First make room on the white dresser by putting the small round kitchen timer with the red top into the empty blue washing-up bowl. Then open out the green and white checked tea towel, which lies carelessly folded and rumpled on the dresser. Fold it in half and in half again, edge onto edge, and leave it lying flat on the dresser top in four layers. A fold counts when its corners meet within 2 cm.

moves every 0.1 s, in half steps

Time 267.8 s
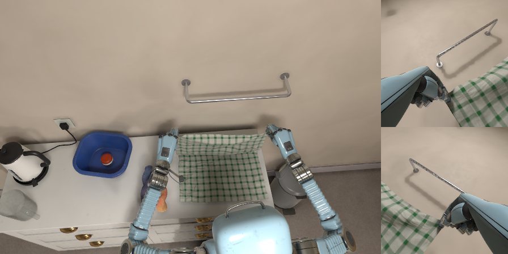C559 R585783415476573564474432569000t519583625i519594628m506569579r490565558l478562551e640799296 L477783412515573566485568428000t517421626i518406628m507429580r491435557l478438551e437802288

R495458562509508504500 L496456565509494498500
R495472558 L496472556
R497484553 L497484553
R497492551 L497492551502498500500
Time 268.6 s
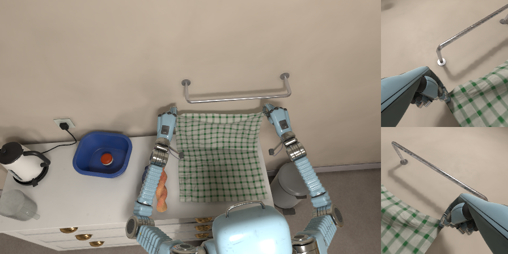C559 R583778439477571566477430567000t519583625i519594628m506569579r490565558l478562551e633794318 L475778436514571569487570430000t517421626i518406628m507429580r491435557l478438551e442796309

R501500504 L499500506
R503498476 L501498476
R503498458 L501498457
R503500449 L503500449
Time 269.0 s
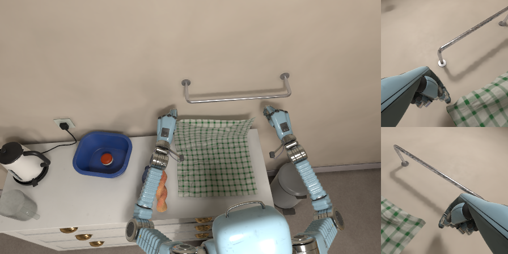C559 R583778435477571566477430567000t519583625i519594628m506569579r490565558l478562551e633796315 L476778431514571569487571430000t517421626i518406628m507429580r491435557l478438551e442798307

R503500449 L503500449
R504502452 L502502451
R504504452 L504506452
R502514451498498500500 L505514450498502500500
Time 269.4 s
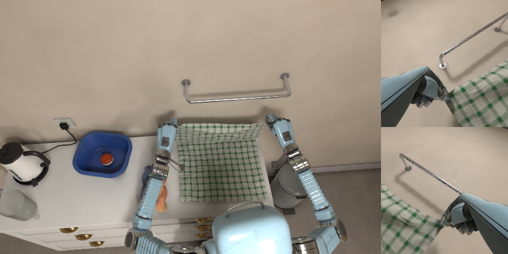C559 R584778423477571566477430567000t519583625i519594628m506569579r490565558l478562551e636799306 L477779419514571569487571430000t517421626i518406628m507429580r491435557l478438551e441802298

R503524449497496497500 L503524449496504501500
R503536447495494497500 L501536449493506503500
R503544447493494496500 L503544447491506502500
R505550448491494496500 L503550447491508502500
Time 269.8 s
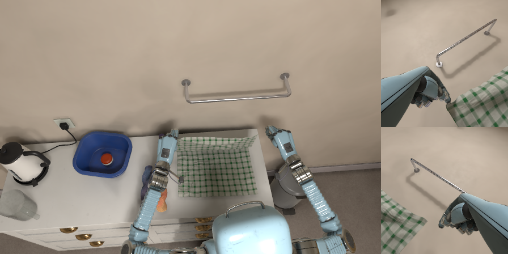C559 R585787411477575562473434570000t519583625i519594629m506569579r490565558l478562551e640799295 L477787407515575565483567427000t517421626i518406628m507429580r491435557l478438551e437803287

R503552447491492496500 L503552447491508504500
R503552447493492496500 L503552447491508504500
R503552449493492496500 L503552447491506502500
R503552449491492496500 L503552449491506502500
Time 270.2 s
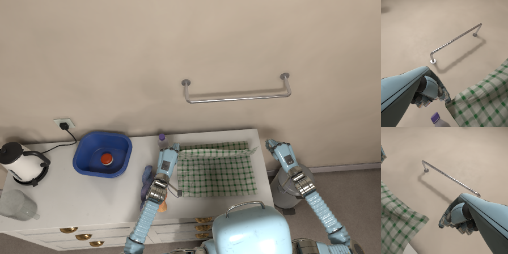C559 R586799399476579556467439572000t519583625i519594629m506569579r490565558l478562551e645796283 L478799396516579559478562424000t517421626i518406628m507429580r491435557l478438551e434802274

R504552452491494496500 L504552452489508502500
R504552454491494496500 L504552454489508504500
R504550454491492496500 L502552455491508504500
R504550454491492496500 L502552455491508502500
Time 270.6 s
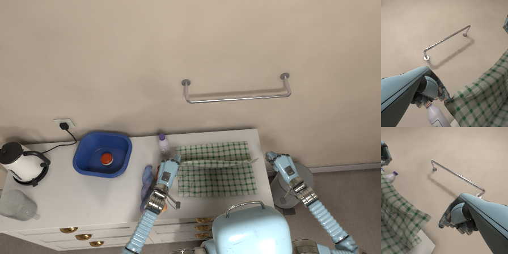C559 R587810389475583550461444574000t518584625i519594629m506569579r490565558l478562551e649792274 L479811385518583553472556422000t517421626i518406628m507429580r491435557l478438551e430798265

R502552455491492496500 L502552455489508502500
R502552455491492496500 L504552456489506504500
R503550458491494496500 L503548458491506504500
R504530474495496497500 L502528474
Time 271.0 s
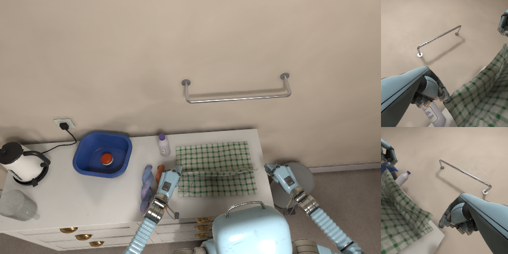C559 R587820380475586544457450575000t518584625i519594629m506569579r490565558l478562551e652787268 L479820376518587547467550420000t517421626i518406628m507429580r491435557l478438551e428794257

L500510492
hold
R500500500498500500500 L500500500498500500500
hold
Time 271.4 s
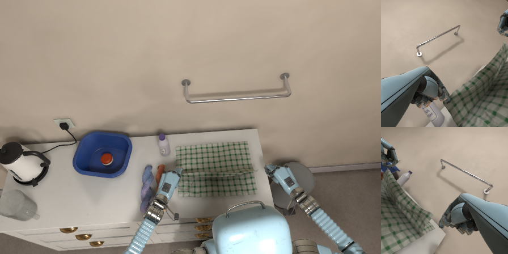C559 R587822379476587543456451575000t518584625i519594629m506569579r490565558l478562551e652786268 L479822375518587546467549420000t517421626i518406628m507429580r491435557l478438551e428793257

hold
hold
R500502498 L500502498500502500500
R501518484496496499500 L501518484498504502500
R501538467495494497500 L501536467493504503500
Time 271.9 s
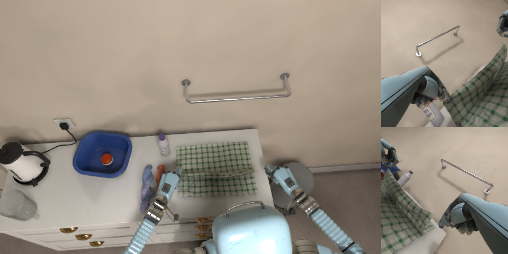C559 R587823377476588541455452575000t518584625i519594629m506569579r490565558l478562551e653785268 L480824374519588545466548420000t517421626i518406628m507429580r491435557l478438551e427792256

R502542464495494497500 L502542464493504503500
R503538466494496499500 L503540466494504501500
R503536470494496499500 L503538470496504501500
R502536472495496497500 L503536470495504503500
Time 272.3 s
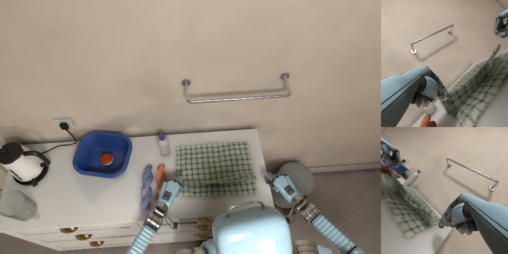C559 R588831370476589538452455575000t518584625i519594629m506569579r490565558l478562551e654783265 L480831367519589541463545419000t517421626i518406628m507429580r491435557l478438551e427791252

R502530474 L502528474496504501500
R500522480497498497500 L500522482496504501500
R500512490 L500514490
hold
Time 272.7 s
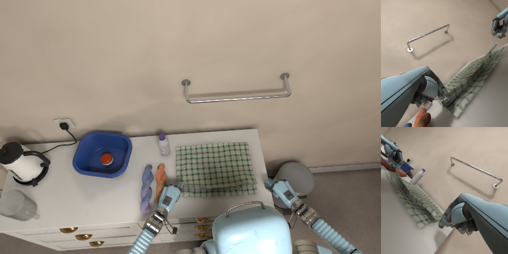C559 R588837365477591535449458576000t518584625i519594629m506569579r490565558l478562551e654782263 L480838362519591538460542418000t517421626i518406628m507429580r491435557l478438551e426789251

hold
hold
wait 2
R501506494 L501506496
R501514488 L502512490
